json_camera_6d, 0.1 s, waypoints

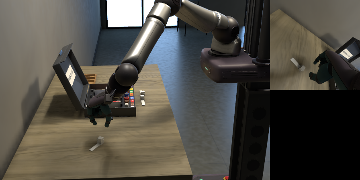R -126 120 1312, 7 85 52, -94 -12 32, 19, tips 15 23 124, 16 70 125, 6 44 74, -10 40 66, -21 39 60. Base. Camera 671, -1 -93 -37
{"arm": {"position": [-0.126, 0.120, 1.312], "rotation": [-0.332, 0.508, -0.795, -0.941, -0.120, 0.316], "gripper": 0.019, "thumb": [0.015, 0.023, 0.124], "index": [0.016, 0.070, 0.125], "middle": [0.006, 0.044, 0.074], "ring": [-0.010, 0.040, 0.066], "little": [-0.021, 0.039, 0.060]}, "base": [0.000, 0.000, 0.000]}

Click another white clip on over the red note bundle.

{"arm": {"position": [-0.129, 0.142, 1.301], "rotation": [-0.480, 0.488, -0.729, -0.871, -0.169, 0.461], "gripper": 0.018, "thumb": [0.015, 0.024, 0.124], "index": [0.016, 0.070, 0.125], "middle": [0.006, 0.044, 0.075], "ring": [-0.010, 0.040, 0.066], "little": [-0.021, 0.039, 0.060]}, "base": [0.001, 0.000, 0.000]}
